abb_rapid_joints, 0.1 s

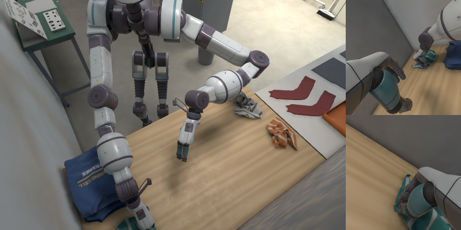R joints 92 -8 -77 22 70 -39 -3, 980 155 822, 3 1 -100, 85 53 3, 0, tips 21 44 154, 30 62 155, 7 62 154. L joints 67 69 -47 124 42 -61 48, 689 298 1045, 24 -3 -97, -96 13 -24, 56, tips 21 -19 153, 30 -96 155, 6 -96 154. Torso joints 491. Base. Camera 1117 293 1971, -56 -6 -83, -9 100 0
T_ROB_R: MoveAbsJ [91.8,-7.7,-77.1,22.1,70.3,-38.9,-3.4], vmax, fine, tool0;
T_ROB_R: g_MoveTo 0.0;
T_ROB_R: Set_thumb [21.5,44.4,153.9];
T_ROB_R: Set_index [29.7,61.5,154.5];
T_ROB_R: Set_middle [6.6,62.5,153.8];
T_ROB_L: MoveAbsJ [66.7,68.6,-46.9,124.2,42.1,-61.1,48.1], vmax, fine, tool0;
T_ROB_L: g_MoveTo 56.0;
T_ROB_L: Set_thumb [21.4,-19.5,153.0];
T_ROB_L: Set_index [29.8,-95.6,154.7];
T_ROB_L: Set_middle [5.8,-96.2,154.1];
Set_torso [491.1];
Set_base [0.0,0.0,0.0];

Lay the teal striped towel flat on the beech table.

T_ROB_R: MoveAbsJ [91.9,-7.0,-77.4,23.7,69.8,-39.4,-2.2], vmax, fine, tool0;
T_ROB_R: Set_thumb [25.1,75.8,141.1];
T_ROB_R: Set_index [28.8,42.0,145.9];
T_ROB_R: Set_middle [6.9,54.3,149.7];
T_ROB_L: MoveAbsJ [66.7,68.6,-46.9,124.3,42.1,-61.2,48.1], vmax, fine, tool0;
T_ROB_L: g_MoveTo 55.8;
T_ROB_L: Set_thumb [21.3,-19.5,152.8];
T_ROB_L: Set_index [29.9,-95.9,154.5];
T_ROB_L: Set_middle [6.1,-95.7,153.6];
